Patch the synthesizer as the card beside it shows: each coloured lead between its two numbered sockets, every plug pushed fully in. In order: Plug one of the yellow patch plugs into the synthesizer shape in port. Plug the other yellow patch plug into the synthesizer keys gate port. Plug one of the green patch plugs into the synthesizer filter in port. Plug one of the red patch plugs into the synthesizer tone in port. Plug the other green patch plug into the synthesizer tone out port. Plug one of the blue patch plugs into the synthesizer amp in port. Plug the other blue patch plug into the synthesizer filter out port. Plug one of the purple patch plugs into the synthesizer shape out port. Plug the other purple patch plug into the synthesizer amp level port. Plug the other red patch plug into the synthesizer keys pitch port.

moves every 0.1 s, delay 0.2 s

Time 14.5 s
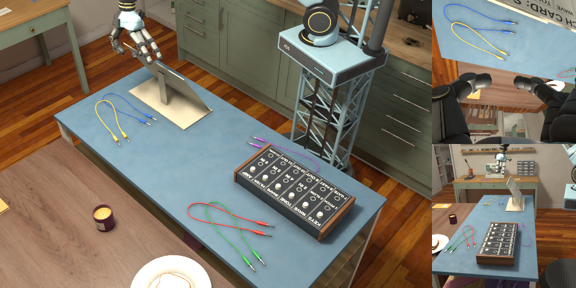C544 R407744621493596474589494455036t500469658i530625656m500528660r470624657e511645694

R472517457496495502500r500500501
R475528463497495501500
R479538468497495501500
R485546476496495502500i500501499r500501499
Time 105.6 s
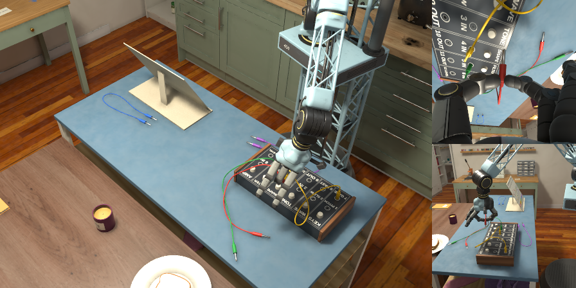C544 R556779508470595513453497412005t500482658i530609669m500510661r470607670e597643588

R530499515512507516500i500498501m500480487r500498501
R528506515513507515500t500513492i500498501m500480486r500498501
R521518510514507515500i500497501m500479486r500497502
R513529505513507515500t500514491i500497502m500478485
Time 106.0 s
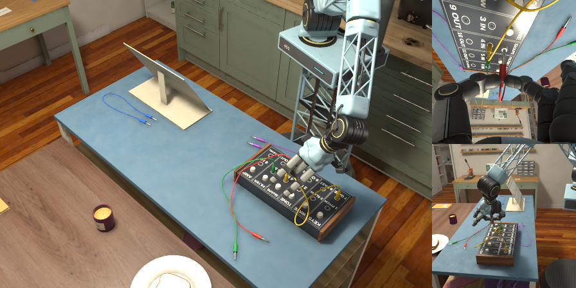C544 R568777514453583530444498417005t500482658i530606671m500510661r470604671e614650583

R506535502511505512500i500496502r500497501
R501533501508503508500t500515491i500496502m500477484r500497501
R499525501504502504500r500497501
R500517501t500512493i500494502m500482488r500495503
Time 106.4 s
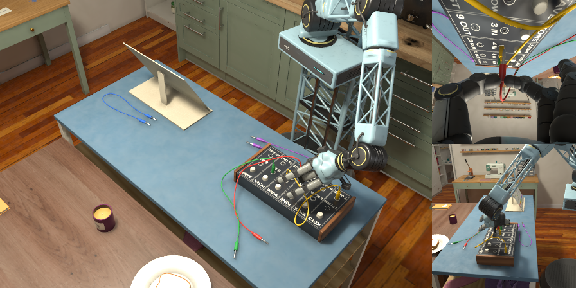C544 R572788517442567547437500422005t500482658i530602673m500510661r470601673e623668571

R500508500t500508495i500493503m500487491r500494503
Ri500495502
Ri500498501r500498501
hold
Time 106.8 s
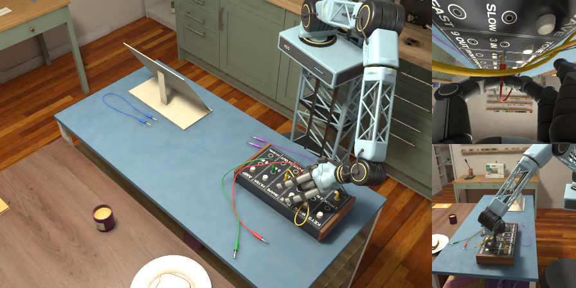C544 R572794517441565549436500423005t500482658i530594676m500510661r470594676e623673569

Ri500508497r500508496
Ri500515492r500515492
Ri500515491r500515491
Ri500515491r500515491
Ri500514490r500514490
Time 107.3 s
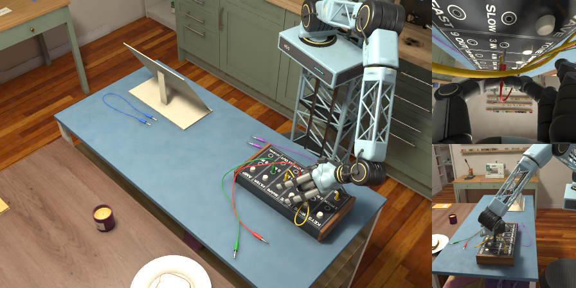C544 R572794517441565549436500423005t500482658i530604671m500510661r470605671e623673569

Ri500513490r500513490
Ri500510491r500510491
hold
hold
